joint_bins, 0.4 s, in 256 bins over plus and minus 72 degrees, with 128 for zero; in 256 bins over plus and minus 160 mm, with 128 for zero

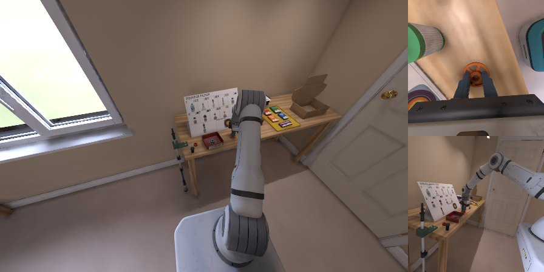R joints 23 57 77 0 46 -95, 660 -253 17, 0 0 -100, -95 31 0, 23. Torso joints 466. Camera 3 131 749, 68 -16 -71, -23 -97 0

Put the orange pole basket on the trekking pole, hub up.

128 126 129 128 129 128 0 128
